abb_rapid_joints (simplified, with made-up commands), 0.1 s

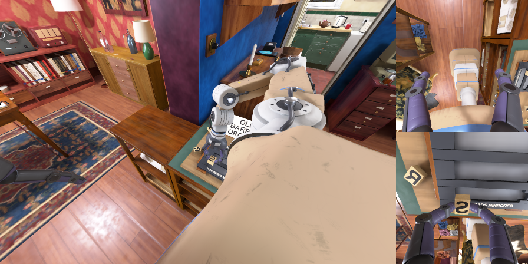R joints 82 91 -103 136 -68 -10 -49, 188 -403 81, 1 14 -99, -100 0 -1, 23, tips 0 -20 145, 0 20 146. L joints 132 -6 -103 84 -77 43 -91, 346 30 339, 0 0 -100, 0 -100 0, 126, tips 0 75 146, 0 -74 147. Torso joints 539. Base. Head -58 45. Camera 61 -72 611, 37 -60 -71, -85 -53 0
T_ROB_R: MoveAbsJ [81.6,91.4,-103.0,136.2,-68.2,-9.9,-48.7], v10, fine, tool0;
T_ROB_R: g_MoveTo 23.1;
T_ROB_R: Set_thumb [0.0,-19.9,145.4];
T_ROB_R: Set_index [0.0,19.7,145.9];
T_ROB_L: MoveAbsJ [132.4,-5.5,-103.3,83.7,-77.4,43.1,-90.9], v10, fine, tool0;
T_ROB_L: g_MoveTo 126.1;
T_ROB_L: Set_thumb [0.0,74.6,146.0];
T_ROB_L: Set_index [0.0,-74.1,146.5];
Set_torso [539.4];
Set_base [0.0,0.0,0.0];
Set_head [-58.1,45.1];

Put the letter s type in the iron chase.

T_ROB_R: MoveAbsJ [81.2,91.1,-103.4,135.6,-67.5,-10.2,-49.5], v30, fine, tool0;
T_ROB_R: g_MoveTo 8.4;
T_ROB_R: Set_thumb [0.0,-8.2,140.8];
T_ROB_R: Set_index [0.0,1.7,139.1];
T_ROB_L: MoveAbsJ [132.4,-5.5,-103.2,83.8,-77.4,43.0,-90.7], v20, fine, tool0;
